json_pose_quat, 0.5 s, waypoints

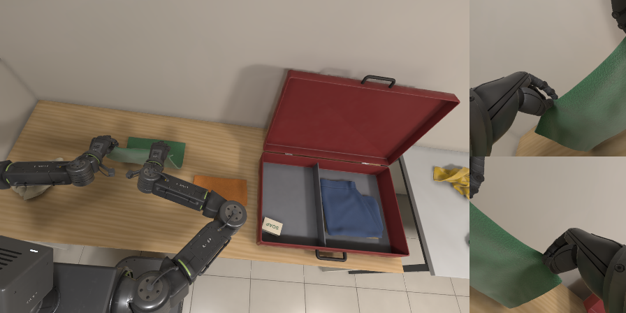R 560 -101 1073, 44 1 -90, 90 3 44, 0, tips 14 41 100, 13 53 105, 3 51 106, -10 44 102, -23 46 92. L 561 79 1071, 44 -1 -90, -90 2 -44, 0, tips 14 -42 101, 25 -45 105, 2 -48 106, -11 -41 102, -23 -43 92. Base. Camera 120 -328 1965, 45 -7 -89, 7 -99 12
{"right": {"position": [0.560, -0.101, 1.073], "rotation": [0.156, 0.678, 0.700, 0.161], "gripper": 0.000, "thumb": [0.014, 0.041, 0.100], "index": [0.013, 0.053, 0.105], "middle": [0.003, 0.051, 0.106], "ring": [-0.010, 0.044, 0.102], "little": [-0.023, 0.046, 0.092]}, "left": {"position": [0.561, 0.079, 1.071], "rotation": [0.158, -0.680, 0.698, -0.161], "gripper": 0.000, "thumb": [0.014, -0.042, 0.101], "index": [0.025, -0.045, 0.105], "middle": [0.002, -0.048, 0.106], "ring": [-0.011, -0.041, 0.102], "little": [-0.023, -0.043, 0.092]}, "base": [0.000, 0.000, 0.000]}

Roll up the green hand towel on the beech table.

{"right": {"position": [0.498, -0.102, 1.010], "rotation": [0.119, 0.683, 0.710, 0.123], "thumb": [0.017, 0.059, 0.090], "index": [0.017, 0.032, 0.098], "middle": [0.004, 0.042, 0.101]}, "left": {"position": [0.498, 0.079, 1.009], "rotation": [0.120, -0.684, 0.709, -0.122], "thumb": [0.017, -0.063, 0.088], "index": [0.017, -0.031, 0.098], "middle": [0.004, -0.037, 0.101]}}
